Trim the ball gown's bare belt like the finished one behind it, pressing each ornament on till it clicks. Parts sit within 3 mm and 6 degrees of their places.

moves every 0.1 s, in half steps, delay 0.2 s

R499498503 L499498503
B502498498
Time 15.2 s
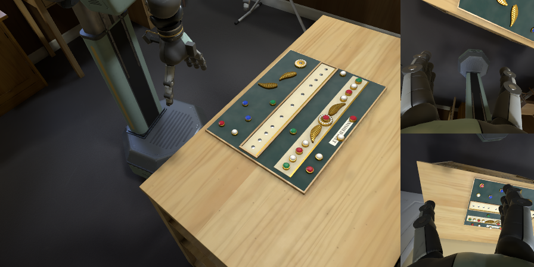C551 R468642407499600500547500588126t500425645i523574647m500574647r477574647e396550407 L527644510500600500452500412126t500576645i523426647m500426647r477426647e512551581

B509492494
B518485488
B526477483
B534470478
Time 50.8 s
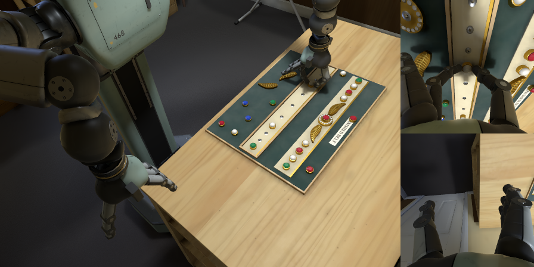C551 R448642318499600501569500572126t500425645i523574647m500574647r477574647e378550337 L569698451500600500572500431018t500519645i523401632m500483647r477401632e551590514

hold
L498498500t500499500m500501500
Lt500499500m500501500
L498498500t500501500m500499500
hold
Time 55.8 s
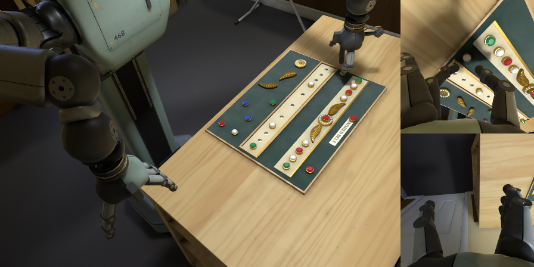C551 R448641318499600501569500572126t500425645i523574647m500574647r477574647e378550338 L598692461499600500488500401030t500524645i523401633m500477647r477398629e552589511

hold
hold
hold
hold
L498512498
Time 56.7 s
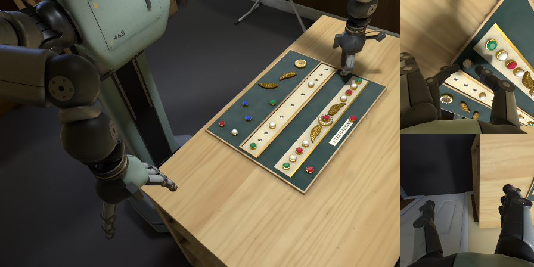C551 R448642318499600501569500572126t500425645i523574647m500574647r477574647e378550338 L599697461500600500485500401030t500524645i523401633m500477647r477398629e552591509

L498520500m500505500
L498510502t500496500m500505500
Lt500496500m500505500
Lt500496500m500505500
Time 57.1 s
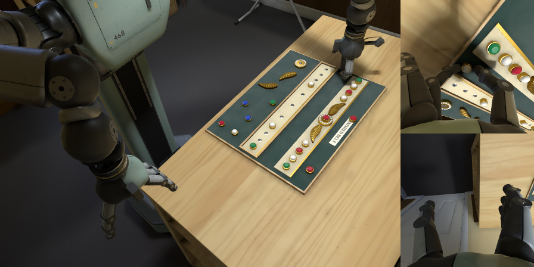C551 R448641318499600501569500572126t500425645i523574647m500574647r477574647e378550338 L599700461500600500484500401024t500522645i523401633m500480647r477398629e552593508

L498504500t500496500m500505500
Lt500495500m500502500
Lt500499500i500497497m500502499r500501501
Li500498498r500503502
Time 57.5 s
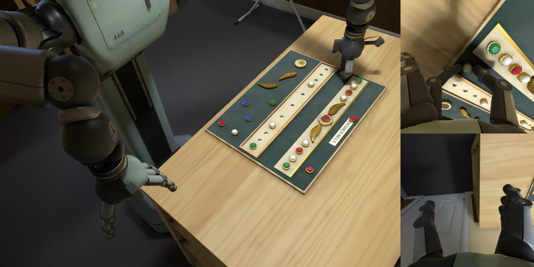C551 R448642318499600501569500572126t500425645i523574647m500574647r477574647e378550337 L599700461500600500484500401019t500519645i523401633m500482647r477398629e552593508

Lm500503499r500503503
Li500498498r500503503
hold
hold
L496500503r500500499
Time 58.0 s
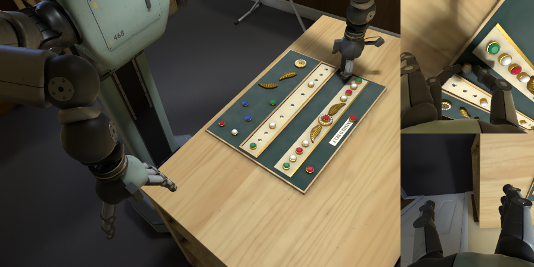C551 R448642318499600501569500572126t500425645i523574647m500574647r477574647e378550337 L599700461500600500484500401019t500519645i523403634m500482646r477400631e552593508

L496492503
L496480503i500497497r500499499
L494468501500498500500r500501501
L480462502500488500500
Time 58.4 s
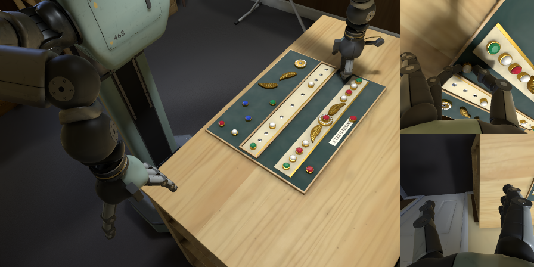C551 R448642318499600501569500572126t500425645i523574647m500574647r477574647e378550338 L599699461500600500484500401019t500519645i523404635m500482646r477402632e552592509

L462462504500478500500
L442474506500466500500
L430490507500456500500
L434502506502458500500
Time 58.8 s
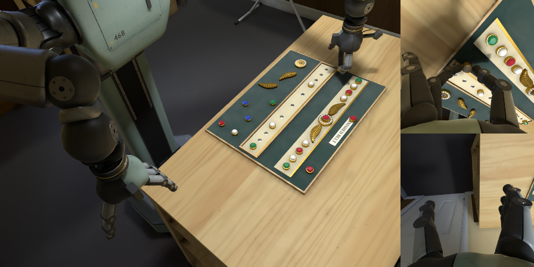C551 R448642318499600501569500572126t500425645i523574647m500574647r477574647e378550338 L595693461500600500493500400019t500520645i523405636m500483646r477402633e551590514

L444508506500466500500
L462506504500478500500
L478504503500488500500
hold
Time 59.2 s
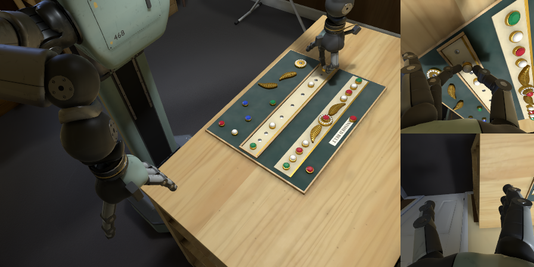C551 R448642318499600501569500572126t500425645i523574647m500574647r477574647e378550337 L581693463501600500525500403019t500520645i523405636m500483646r477403634e549592523

L496498501
hold
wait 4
L505512503
L509526504500498500500
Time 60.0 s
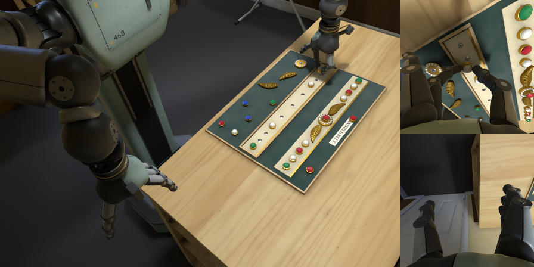C551 R448642318499600501569500572126t500425645i523574647m500574647r477574647e378550337 L579693463500600500528500404019t500520645i523405636m500483646r477403634e549592524

L507526505
L502516502
L498508500
Lt500499499m500502500
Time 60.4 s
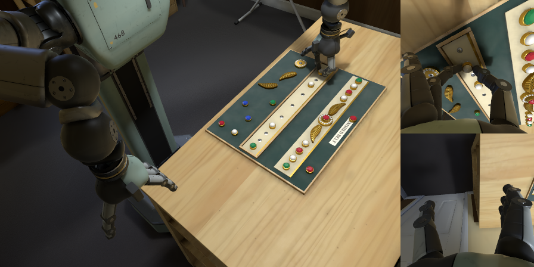C551 R448642318499600501569500572126t500425645i523574647m500574647r477574647e378550337 L581698463500600500528500404019t500520645i523405636m500483646r477403634e549594522

hold
hold
L498500500
hold
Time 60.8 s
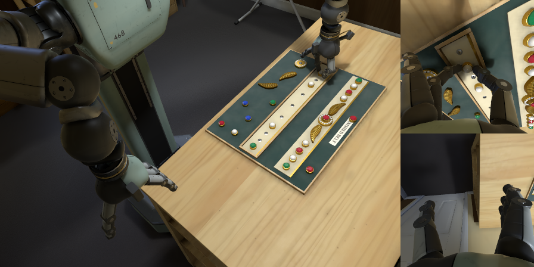C551 R448642318499600501569500572126t500425645i523574647m500574647r477574647e378550337 L581699463500600500528500404020t500520645i523405636m500482647r477403634e549594522

hold
hold
L498496502i500497498m500501500
Lt500499500i500499500m500501500
Lt500501500m500499500
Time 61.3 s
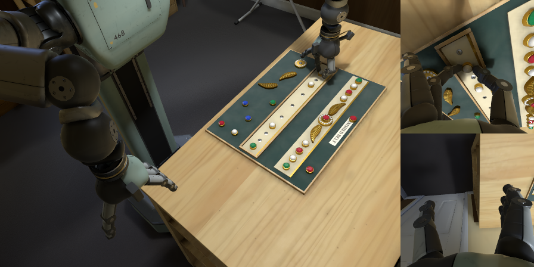C551 R448642318499600501569500572126t500425645i523574647m500574647r477574647e378550337 L581699463500600500528500404019t500520645i523405636m500482647r477403634e549594522

hold
Lt500502500m500498500
L498494500t500499500i500492493m500503499r500495495
L498482500t500496500m500506499
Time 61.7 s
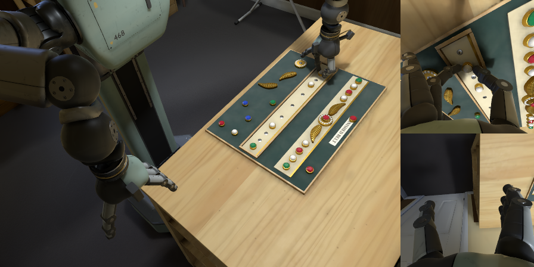C551 R448642318499600501569500572126t500425645i523574647m500574647r477574647e378550337 L581699464500600500528500404021t500520645i523405636m500482647r477403634e549594522

L498470500r500495496
L496476503t500496500m500505500
L496488503t500496500m500504500
Lt500496500
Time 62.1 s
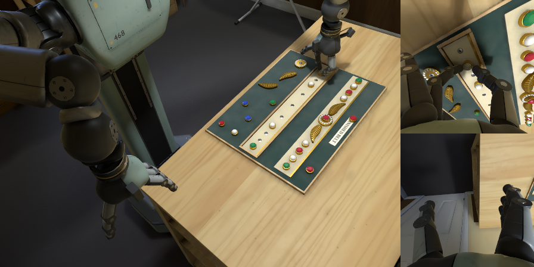C551 R448642318499600501569500572126t500425645i523574647m500574647r477574647e378550337 L581695464500600500529500404014t500518645i523401632m500486646r477397629e549593524

Lt500496500
L498500500t500495498m500509496r500501501
L498502500t500481491i500500499m500529484r500503503
L498510500t500499501i500497497m500499501r500501500
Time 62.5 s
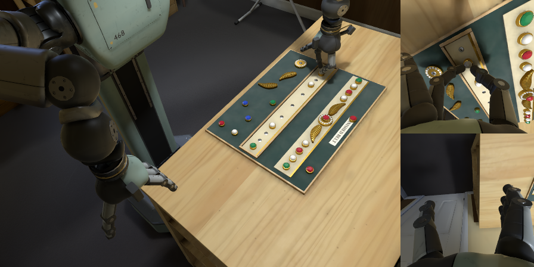C551 R448642318499600501569500572126t500425645i523574647m500574647r477574647e378550337 L581694464500600500528500404006t500514645i523400632m500489646r477397629e549593524

L498520500t500493498i500498498m500508497r500501501
L498528500t500503502i500495496m500493504r500498498
L498538500t500499499m500500501r500499499
L498538500t500491496i500499499m500511496r500503502
